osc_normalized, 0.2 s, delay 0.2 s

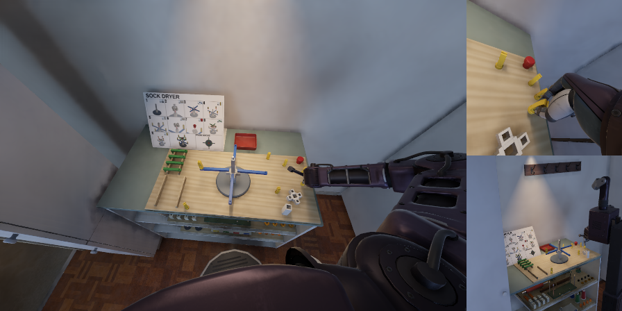R 381 -400 81, 0 0 -100, 58 -82 0, 2, tips 13 28 104, 14 48 105, 6 38 53, -8 35 48, -18 34 43. Base. Camera 123 -19 709, 59 -12 -80, -20 -98 0

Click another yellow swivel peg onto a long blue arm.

[0.076, 0.249, 0.163, 0.001, -0.013, 0.242, 1.00, 0.000, 0.000, 0.000, 0.000, 0.000, 0.000, 0.000, 0.000, 0.000, 0.000, 0.000, 0.000, 0.000, 0.000, 0.000, 0.000, 0.000, 0.000]
